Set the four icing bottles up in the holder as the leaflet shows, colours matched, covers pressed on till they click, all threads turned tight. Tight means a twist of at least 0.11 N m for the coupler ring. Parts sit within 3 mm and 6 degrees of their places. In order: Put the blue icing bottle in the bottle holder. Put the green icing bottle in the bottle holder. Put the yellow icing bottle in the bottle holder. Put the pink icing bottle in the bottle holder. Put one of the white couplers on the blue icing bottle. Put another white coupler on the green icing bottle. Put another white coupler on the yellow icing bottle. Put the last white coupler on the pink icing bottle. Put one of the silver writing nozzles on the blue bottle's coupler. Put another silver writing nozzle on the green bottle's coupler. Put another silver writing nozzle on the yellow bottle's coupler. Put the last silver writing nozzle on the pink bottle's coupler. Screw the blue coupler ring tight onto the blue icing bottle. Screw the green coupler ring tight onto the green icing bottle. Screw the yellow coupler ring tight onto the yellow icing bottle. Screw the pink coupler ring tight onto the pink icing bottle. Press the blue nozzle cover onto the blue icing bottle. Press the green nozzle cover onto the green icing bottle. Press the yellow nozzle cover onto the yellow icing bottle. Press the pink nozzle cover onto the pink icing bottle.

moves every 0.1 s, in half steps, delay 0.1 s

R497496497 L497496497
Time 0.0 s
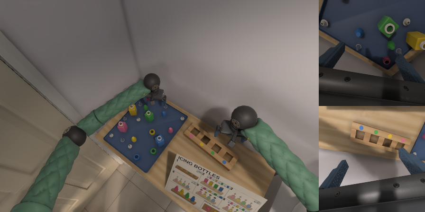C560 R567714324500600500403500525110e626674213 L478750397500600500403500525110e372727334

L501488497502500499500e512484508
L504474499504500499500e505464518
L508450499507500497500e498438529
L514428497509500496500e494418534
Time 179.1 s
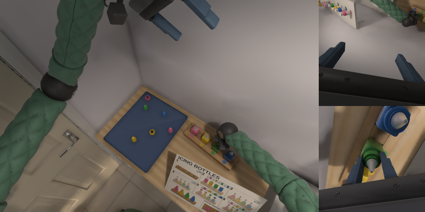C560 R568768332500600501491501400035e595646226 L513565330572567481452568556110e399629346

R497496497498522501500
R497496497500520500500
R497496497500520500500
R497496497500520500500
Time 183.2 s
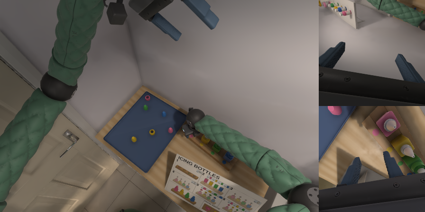C560 R524756346501600500586500551049e585641252 L513565330572567481452568556110e399629346

R394520531500398500500e445516595
R394520531500398500500e441518592
R393522529500398500500e437520591
R390522532500394500500e432518591
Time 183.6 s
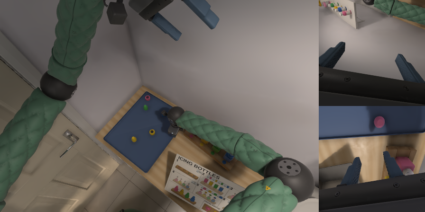C560 R505760352501600500538500593049e577642265 L513565330572567481452568556110e399629346

R392520531501396502500e430522585
R403516527501396502500e433518576
R418520521500392500500
R430524519500404500500
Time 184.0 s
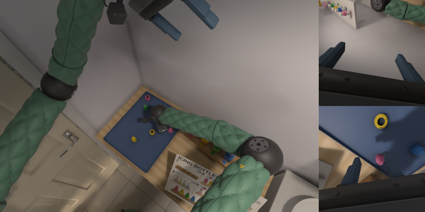C560 R484765358500600500464500593049e564644282 L513565330572567481452568556110e400629345

R434536517500430500500
R444548516500460500500
R455560511500482500500
R472556506
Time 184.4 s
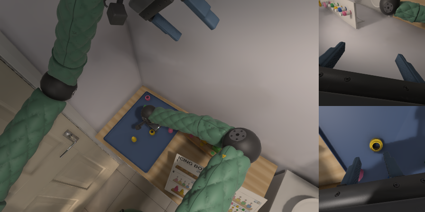C560 R472774362500600500427500569049e554649292 L513565329572567481452568556110e400629345

R486540501502500499500
R495520498
R499506496
hold
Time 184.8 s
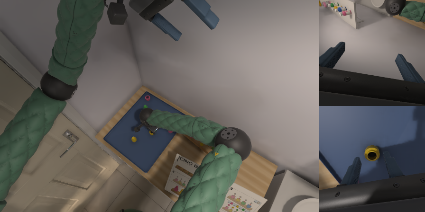C560 R469782363500600500427500568049e549655295 L513566330572567481452568556110e400629345

hold
hold
R498516501
R498532501
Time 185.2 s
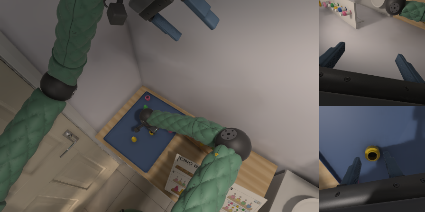C560 R469783363500600500427500568049e549657295 L513565330572567481452568556110e400629345

R499536498e480532508
R498524501e481524507
R497514499e485520506
Re491518504
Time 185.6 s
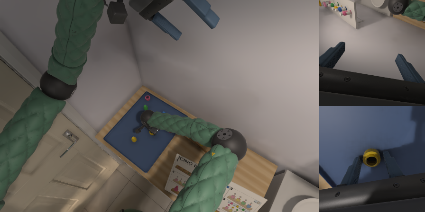C560 R470789363500600500427500568049e547659295 L513565330572567481452568556110e399628346

hold
R499494498500500500475
hold
R497496499
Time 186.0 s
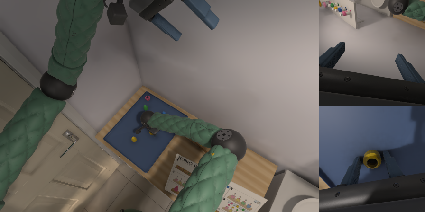C560 R470790363500600500427500568048e547660295 L513565329572567481452568556110e400629346

hold
R497494499
R499478498
R505456496
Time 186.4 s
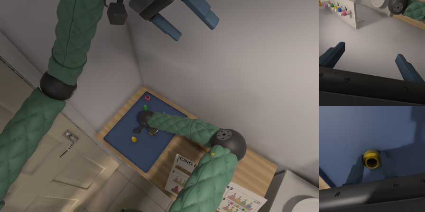C560 R470789363500600500427500568035e547660295 L513566330572567481452568556110e400629346

R527432492
R551420487
R577424483
R590442478e556466450
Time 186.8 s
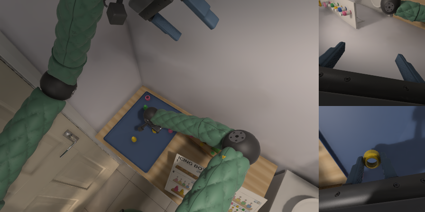C560 R477775362500600501427500568035e554652291 L513565330572567481452568556110e400629346

R600454476e556470446
R605458478e555478442
R603466477e550490442
R603462479e548484441
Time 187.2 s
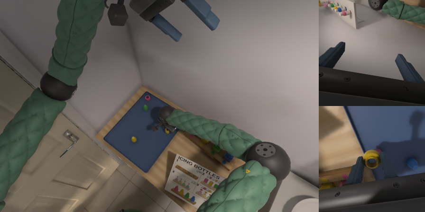C560 R501765357500600500427500568035e571643274 L514565330572567481452568556110e399629346

R606464476e545486439
R606462476e542490438
R608460475e541488439
R604462474e536490439
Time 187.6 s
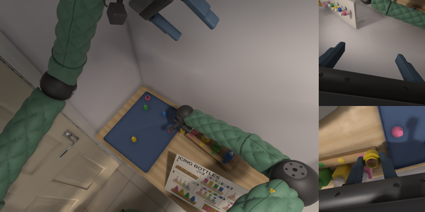C560 R521759353500600500427500568035e579639263 L513565330572567481452568556110e399629346

R603462477e531494443
R603466477e526494447
R593474479e519498460
R579482482
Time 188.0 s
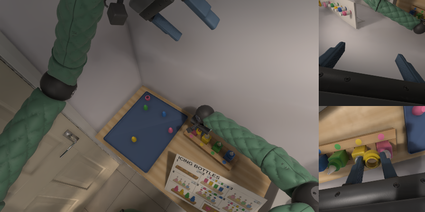C560 R543753348500600500427500568035e587635248 L514566329572567481452568556110e399629346

R551492489
R527506492
R511506496
hold
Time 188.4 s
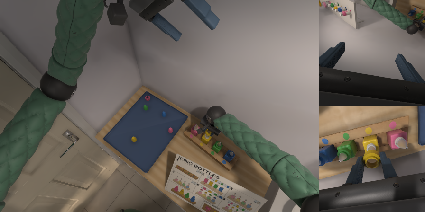C560 R553753346500600500427500568035e590635241 L513565330572567481452568556110e399629346

hold
hold
hold
hold
R497510499
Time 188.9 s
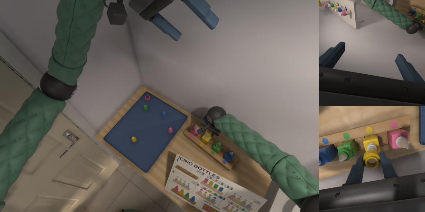C560 R553753346500600500427500568035e590636240 L513565330572567481452568556110e399629346

R497524499
R495536498
R496538500500502500500
R497534499500504500500
